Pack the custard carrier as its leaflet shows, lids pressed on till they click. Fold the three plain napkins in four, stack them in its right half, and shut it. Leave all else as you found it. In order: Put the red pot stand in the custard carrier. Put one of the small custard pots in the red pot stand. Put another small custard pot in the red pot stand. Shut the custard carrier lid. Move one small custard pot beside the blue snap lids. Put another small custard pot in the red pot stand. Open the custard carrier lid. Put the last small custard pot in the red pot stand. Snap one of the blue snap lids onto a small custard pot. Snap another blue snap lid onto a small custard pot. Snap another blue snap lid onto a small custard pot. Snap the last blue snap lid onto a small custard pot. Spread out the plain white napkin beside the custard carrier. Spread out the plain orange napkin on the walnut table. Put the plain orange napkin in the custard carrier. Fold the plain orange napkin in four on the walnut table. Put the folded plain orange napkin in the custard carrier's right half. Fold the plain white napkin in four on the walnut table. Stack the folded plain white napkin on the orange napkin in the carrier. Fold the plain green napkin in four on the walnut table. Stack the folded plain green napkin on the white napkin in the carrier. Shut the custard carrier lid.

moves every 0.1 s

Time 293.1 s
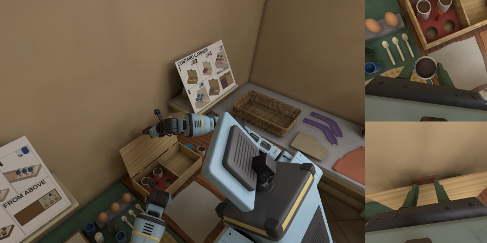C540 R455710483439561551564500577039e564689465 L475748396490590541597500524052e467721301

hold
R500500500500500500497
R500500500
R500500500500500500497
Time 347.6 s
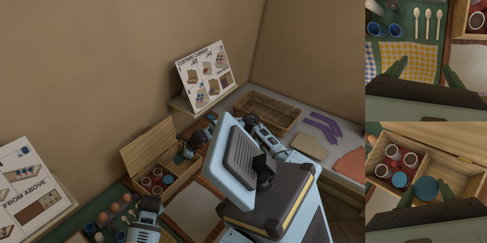C540 R492751466446584503505500600058e595707496 L467749375487598517578500562091e470718292

R468502481500497500500
R468502483500498501500e470499483
R468502483500498501500
R468502484500497500500
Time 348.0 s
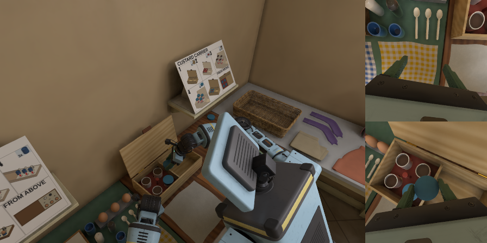C540 R478753458446584500501500600058e582708488 L467748375487598517578500562091e470718292

R468502484500497500500
R468502484500497501500
R468502484
R469503484500498500500
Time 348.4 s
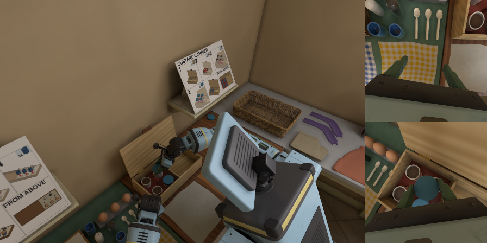C540 R464754451446584498497500600058e569709477 L467748375487598517578500562091e470718292

R471503484500498500500
R473503485501498501500
R477504487
R482504488500499500500
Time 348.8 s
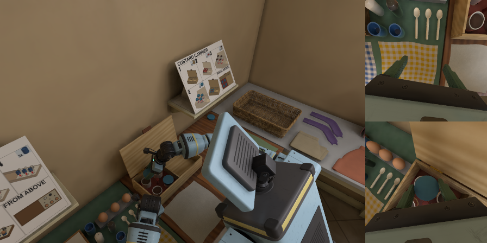C540 R454755445446584497494500600058e559711465 L467748375487598517578500562091e470718292

R487504490
R491504492
R494503495
R496502498
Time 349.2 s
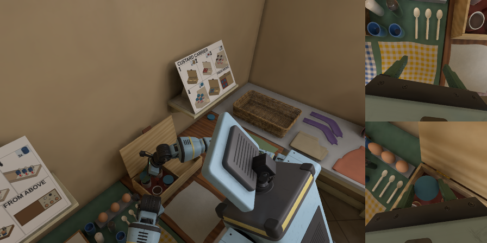C540 R449757441446584496494500600058e555713458 L467748375487598517578500562091e470718292

R498501499
hold
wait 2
R500501500
R501503499
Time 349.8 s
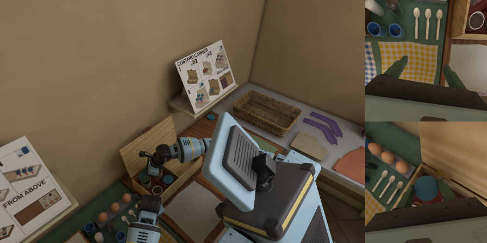C540 R449757441446584496494500600058e555713457 L467748375487598517578500562091e470718292

R501505499
R501505499
R501505499
R501506499
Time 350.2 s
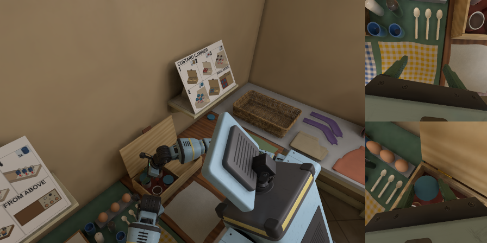C540 R449759441446584497494500600058e555714458 L467749375487598517578500562091e470718292

R501506499
R500506499
R500505499
R500505499
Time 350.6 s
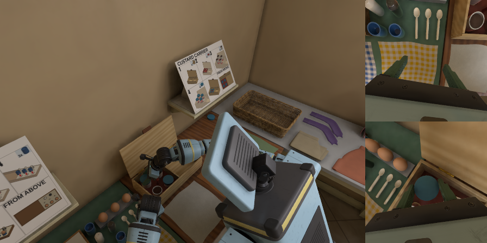C540 R450762440446584496494500600058e555715458 L467749375487598517578500562091e470718292

R500504500
R500504500
R500503500
R500502500
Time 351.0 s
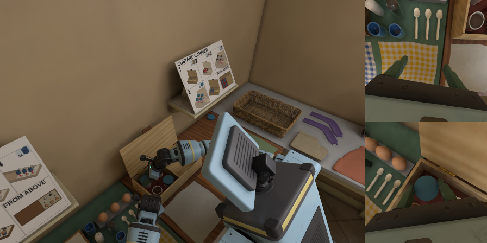C540 R450764440446584497494500600058e555716458 L467748375487598517578500562091e470718292

R500502500
R500503500
R500503500
R500503500
